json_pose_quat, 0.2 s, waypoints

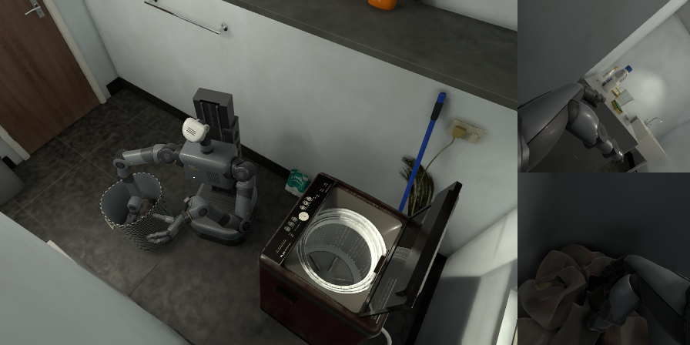R 302 -501 218, -26 21 -94, 65 -69 -33, 83, tips 16 -3 123, 28 96 125, 6 97 124, -17 97 121. L 545 -52 924, 26 -97 -1, -97 -26 0, 93, tips 17 8 123, 29 -101 125, 6 -102 125, -17 -101 121. Base. Camera 980 588 2237, -53 -17 -83, -29 96 -1
{"right": {"position": [0.302, -0.501, 0.218], "rotation": [0.149, -0.915, -0.366, 0.082], "gripper": 0.083, "thumb": [0.016, -0.003, 0.123], "index": [0.028, 0.096, 0.125], "middle": [0.006, 0.097, 0.124], "ring": [-0.017, 0.097, 0.121]}, "left": {"position": [0.545, -0.052, 0.924], "rotation": [0.429, 0.564, -0.431, 0.558], "gripper": 0.093, "thumb": [0.017, 0.008, 0.123], "index": [0.029, -0.101, 0.125], "middle": [0.006, -0.102, 0.125], "ring": [-0.017, -0.101, 0.121]}, "base": [0.000, 0.000, 0.000]}

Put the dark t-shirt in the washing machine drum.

{"right": {"position": [0.292, -0.499, 0.172], "rotation": [0.147, -0.915, -0.367, 0.083], "thumb": [0.017, -0.002, 0.123], "ring": [-0.017, 0.096, 0.121]}, "left": {"position": [0.544, -0.052, 0.924], "rotation": [0.427, 0.564, -0.432, 0.559], "thumb": [0.016, 0.007, 0.124], "index": [0.028, -0.101, 0.125], "middle": [0.006, -0.101, 0.125], "ring": [-0.017, -0.102, 0.121]}}
